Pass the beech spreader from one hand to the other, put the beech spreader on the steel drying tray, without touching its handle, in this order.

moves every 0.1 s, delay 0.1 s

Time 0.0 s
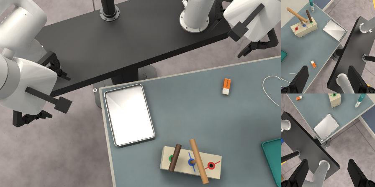C573 R451645294529595508456521413089e368610369 L554641327463590478428486568089e570608444

hold
L500501498500499501500
L499502496500497502500
L499506491500494503500
L498509486500490505500
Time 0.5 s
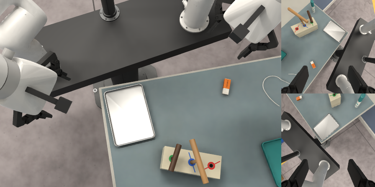C573 R451645294529595508456521413089e368610369 L554642325462589477426485565089e569608444

L497512481500486507500
L496512478499484509500
L496514476499483509500
L496515476499483510500
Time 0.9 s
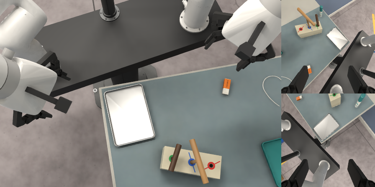C573 R451645294529595508456521413089e368610369 L552646317458585469416476550089e568607442

L496514476499483510500
L496514476499483510463
L496514475499483510500
L496515475498483511500
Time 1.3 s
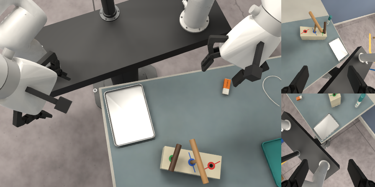C573 R451645294529595508456521413089e368610369 L550653307455579459411464528084e566605439

L496514474497483511500
L494516474498483511500
L495515473498483511500
L495515474498483511500
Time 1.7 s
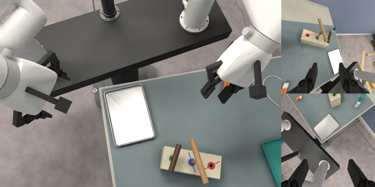C573 R451645294529595508456521413089e368610369 L549659296455571446413450508052e566603433

L494517473497484511500
L493517472497484511500
L494517472497485511500
L493516473497486510500
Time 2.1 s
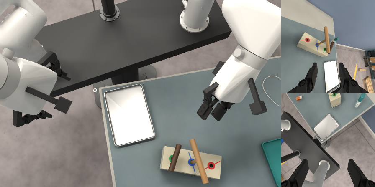C573 R451645294529595508456521413089e368610369 L546665285457562435423437490052e567600424

L493515478498489507500
L493512484498493505500
L496506491
L498502496
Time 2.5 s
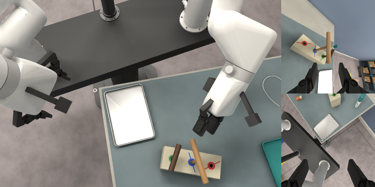C573 R451645294529595508456521413089e368610369 L544671276460556427432429482052e566598411

hold
hold
hold
L498502498
L496505494
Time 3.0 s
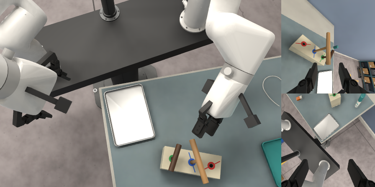C573 R451645294529595508456521413089e368610369 L543671276461556427431429483052e566598410

L492510488
L490512484
L489514483501500499500
L491512484
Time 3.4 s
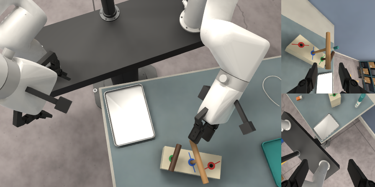C573 R451645294529595508456521413089e368610369 L541675272461556427431429483052e563598404

L493509488
L495506492
hold
hold
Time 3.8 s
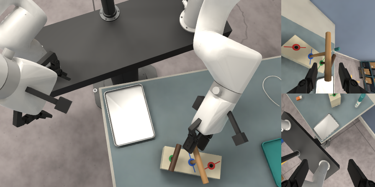C573 R451645294529595508456521413089e368610369 L538679266461557428431430482052e559599396

hold
L501500500500500500460
L500500500500500500460
L500500500500500500460
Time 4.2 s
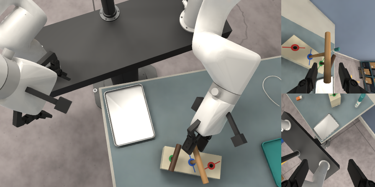C573 R451645294529595508456521413089e368610369 L537679266461557428431430482049e559599396

L500500500500500500466
hold
hold
hold
hold
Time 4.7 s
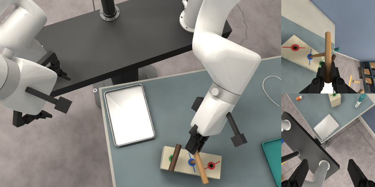C573 R451645294529595508456521413089e368610369 L537679266461557428431430482015e559599396

R501500500500499499500 L500495500
R503500500 L500488500
R503500500500499499500 L500478500
R504499500500498499500 L500472500
R504499500500497498500 L500465500
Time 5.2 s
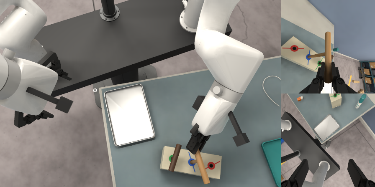C573 R452645294530595509457522412089e368610369 L537675266461557428431430482015e560598398

R506499500500497497500 L500463500499501500500
R508499500500496496500 L499463502498503497500
R510499499499495495500 L497466505497505494500
R511499499499495495500 L495475508494508491500
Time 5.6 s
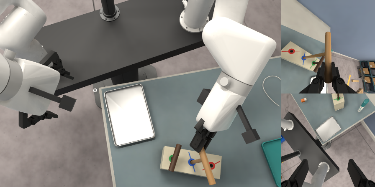C573 R454644294533594510463523410089e368610368 L537660266461557428430431484015e563598405

R511498500499495494500 L495485510493510488500
R513498500499494494500 L494493511493512487500
R512498500499494494500 L492495512493512486500
R513498499499494494500 L493499512494512486500
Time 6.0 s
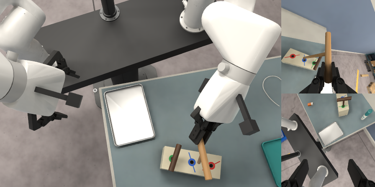C573 R459643294539591512472524407089e367609366 L535652270460557428418442500015e565598412

R512499499499494493500 L493499511494512486500
R513499499499494493500 L493498511493512486500
R513499500499494493500 L493499511493512486500
R513498500498495493500 L494499511493512487500
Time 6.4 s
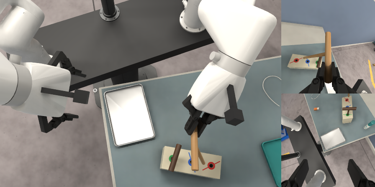C573 R465643294546587515483525405089e367609363 L532651275460558430410461520015e566599416

R513498500498495494500 L494499511493512487500
R513498500499494494500 L494499511493512487500
R512498499499494493500 L493499511493512487500
R512499499498495493500 L493499511493512486500
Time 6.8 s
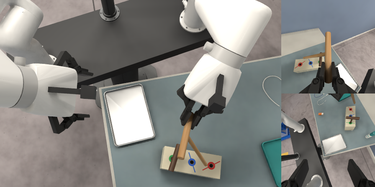C573 R470642294553583517493524403089e366609360 L529651280459559431410482539015e568599420

R513498500498495493500 L494500512493512486500
R513499499498495494500 L494499511493512487500
R513498499498495493500 L493500511493512487500
R513498500497495493500 L493498511493512487500
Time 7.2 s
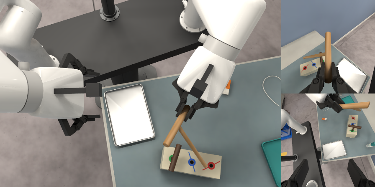C573 R475641293559578519503522402089e366609357 L527651285458560432417505555015e570601424

R512498499498495493460 L493499511493512487500
R513498500498495493460 L493499512493512487500
R513499500498495493460 L494499511493512487500
R512499500497495493462 L493499511493512487500
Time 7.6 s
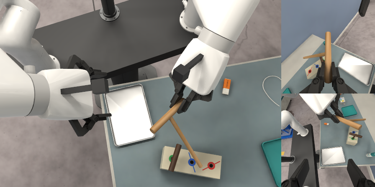C573 R481640293565573521512518402082e365609354 L524650289458561432430526567015e572602428

R512498500497496493500 L494500511493512487500
R511498499498496494500e497502490 L493499512493513487500
R510498499498496494500 L494499511493513487500
R509498499498497495500 L494499510493512487500
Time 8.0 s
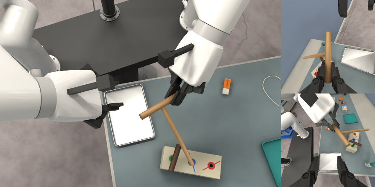C573 R486640293570568523520513403044e365609351 L521650294458562433450545574015e574603431

R507498501498498496500 L493499511493512488500
R505499500499498497500 L494499510494511489500
R504500499 L496499508495509491500
R503500500499499498500 L496499506496507493500
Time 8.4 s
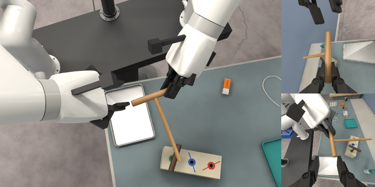C573 R489639293573564525525509404044e365610348 L519650299458563434472560575015e576605434

R503499500499499498500 L497500505497505495500
hold
R501500500
hold
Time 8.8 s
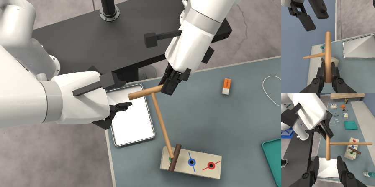C573 R490639292574563525526507404044e365609347 L517649301458563435483565574015e577606436

hold
hold
R504504501
R510508503
R517514505500500500500
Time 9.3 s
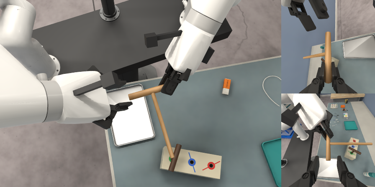C573 R491639293574562525526507404044e365609347 L517649301458563435483565574015e577606436

R520516506500501499500
R517515506
R511510504
R506505502
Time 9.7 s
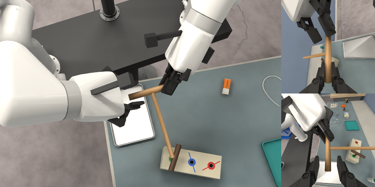C573 R498646295574562525526508404044e369607345 L517649301458563435483565574015e577606436

hold
hold
R499499500500500500460
R499500500500500500460
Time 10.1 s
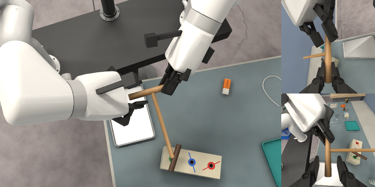C573 R499647295574562525526507404044e369607344 L517649301458563435482565574015e577606436

R500500499500500500460
hold
R500500500
hold
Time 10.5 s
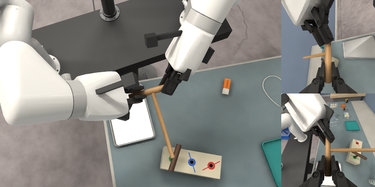C573 R499647295574562525526508404015e369607344 L518649301458563435482565574015e577606436

hold
hold
L500500500499500500537
hold
hold
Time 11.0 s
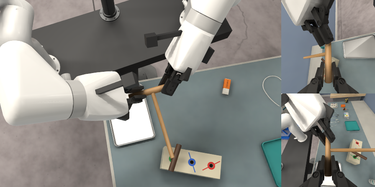C573 R499647295574562525526508404015e369607344 L517649301458562434482565574026e577606436

hold
hold
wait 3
L502497503
L505493507
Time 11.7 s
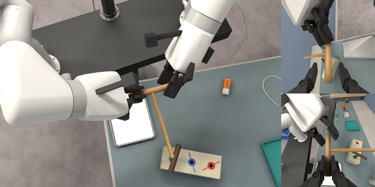C573 R499647295574562525526508404015e369607344 L517649301458562434482565574052e577606436

L509486514
R500501500 L513482521
R498505502 L517477529
R496511504 L520476535
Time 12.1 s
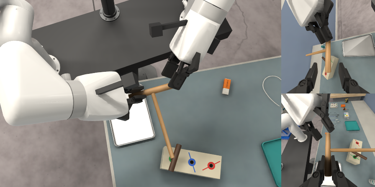C573 R499647295574562525526508404015e369607344 L521644306457562434482566573052e579610443

R491521508499500500500 L521477540
R487531511 L521481541501501499537
R483541516499499500500 L519484537
R481546517498499500500 L516487530
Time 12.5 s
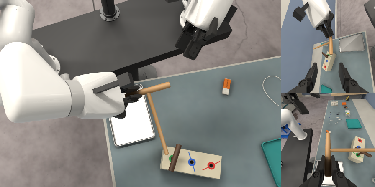C573 R496655299574562524526507404015e366609346 L529635322457562434483566573052e582625460

R480548518498499501500 L511491521
R480549518498499501500 L507494514501500500500
R481549518 L503497506
R481549518498500500500
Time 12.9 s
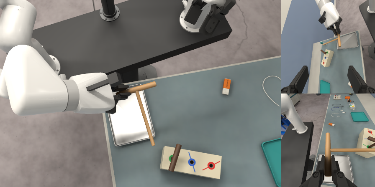C573 R488675306573564524527505404015e359614349 L535631331457562434483566573089e582635467

R481550517498500501500
R483549516
R487545512499499501500 L500500500
R490540509
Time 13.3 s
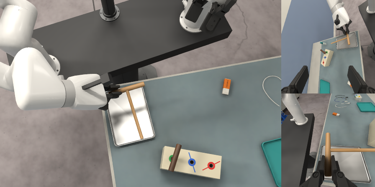C573 R480696313573564523528503404015e355617349 L535631332457563435483565574089e582635467

R495529505499500501500
R498519502
R500508499
R500503500
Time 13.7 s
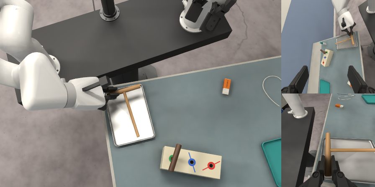C573 R478708315572565523529502404015e357616341 L535631332458563435483565574089e582635467

hold
hold
hold
R500505500499500499500
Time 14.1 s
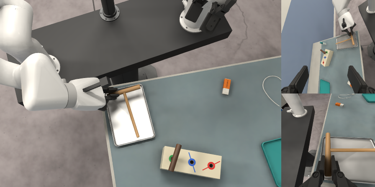C573 R478709316572565523529502404015e357616340 L535631332458563435483565574089e582635467

R499510500
R499515500
R500515499
R500514499
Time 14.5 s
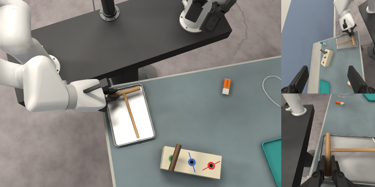C573 R478714315573565523529501404015e357617335 L535631332458563435483565574089e582635467

R500510500499501500512
R500506500
hold
R500500500
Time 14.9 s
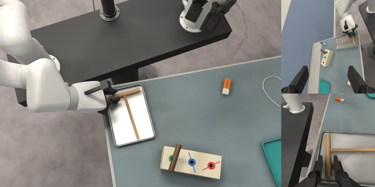C573 R477717315573565522528501404027e358619328 L535631332458563435483565574089e582635467

hold
hold
R499494500
R498486499
R496475499
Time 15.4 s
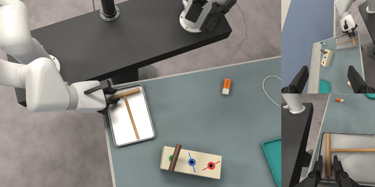C573 R477715315573565522528501404027e358618330 L535631332457563435483565574089e582635467

R495465499501499500540
R494454499501499499540
R494448497500499499540
R493449497500500500540
